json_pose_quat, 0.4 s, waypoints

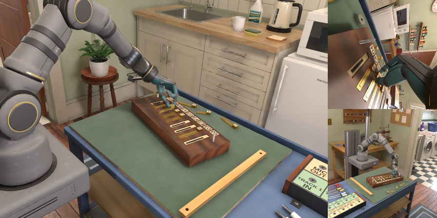R 571 7 72, -9 -52 -85, 96 -27 7, 4, tips 11 27 105, 13 51 105, 6 37 57. Base. Camera -71 -576 540, 63 60 -49, 71 -70 5
{"arm": {"position": [0.571, 0.007, 0.072], "rotation": [0.192, 0.772, 0.573, -0.198], "gripper": 0.004, "thumb": [0.011, 0.027, 0.105], "index": [0.013, 0.051, 0.105], "middle": [0.006, 0.037, 0.057]}, "base": [0.000, 0.000, 0.000]}

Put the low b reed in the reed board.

{"arm": {"position": [0.570, 0.007, 0.069], "rotation": [0.148, 0.777, 0.587, -0.172], "gripper": 0.000, "thumb": [0.013, 0.033, 0.103], "index": [0.014, 0.046, 0.104]}}
